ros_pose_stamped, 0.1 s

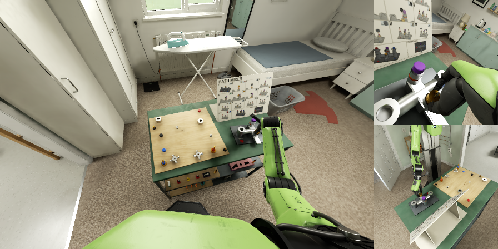R 603 -401 87, 9 8 -99, 65 -76 0, 12, tips 14 28 125, 16 65 125, 7 44 70, -10 42 61. Base. Camera 124 6 734, 60 5 -80, 9 -100 0
pose: {position: {x: 0.6029, y: -0.4010, z: 0.0874}, orientation: {x: -0.937, y: -0.343, z: -0.058, w: 0.021}}
gripper: {position: 0.0121}
thumb: {thumb_x: 0.0136, thumb_y: 0.0278, thumb_z: 0.1248}
index: {index_x: 0.0161, index_y: 0.0654, index_z: 0.1253}
middle: {middle_x: 0.0069, middle_y: 0.0444, middle_z: 0.0696}
ring: {ring_x: -0.0099, ring_y: 0.0424, ring_z: 0.0611}
base: {forward: 0.0000, left: 0.0000, turn_left: 0.000}

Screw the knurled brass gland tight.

pose: {position: {x: 0.6029, y: -0.4000, z: 0.0875}, orientation: {x: -0.938, y: -0.342, z: -0.058, w: 0.022}}
gripper: {position: 0.0161}
thumb: {thumb_x: 0.0146, thumb_y: 0.0238, thumb_z: 0.1238}
index: {index_x: 0.0151, index_y: 0.0704, index_z: 0.1253}
middle: {middle_x: 0.0069, middle_y: 0.0444, middle_z: 0.0688}
ring: {ring_x: -0.0099, ring_y: 0.0424, ring_z: 0.0612}
